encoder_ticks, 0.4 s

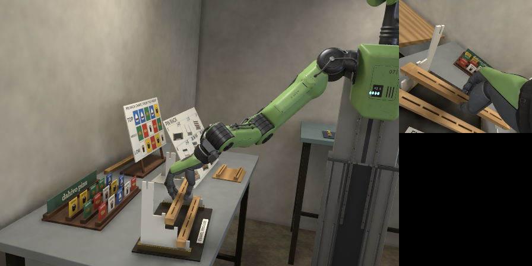R joints 20 38 77 -88 70, 494 -540 115, -2 -2 -100, 17 -99 1, 19, tips 14 30 125, 22 63 126, 5 65 125, -13 67 122. Torso joints 788. Base. Camera 1407 -149 552, -91 -34 -23, -36 93 7
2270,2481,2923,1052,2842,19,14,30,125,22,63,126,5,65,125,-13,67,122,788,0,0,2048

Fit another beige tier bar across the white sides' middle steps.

2273,2475,2901,1067,2839,4,17,47,120,21,50,121,4,62,124,-13,67,121,788,0,0,2048
